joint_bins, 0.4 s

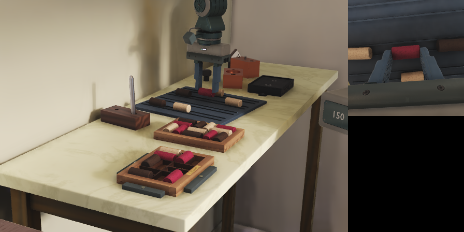R joints 35 38 -32 111 31 39 -106, 298 -413 869, 0 0 -100, 35 -94 0, 43. Torso joints 511. Base. Camera 1238 739 1248, -56 -77 -30, -81 58 2

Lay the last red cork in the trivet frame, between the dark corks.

94 117 118 131 123 136 153 85 128 128 128 128
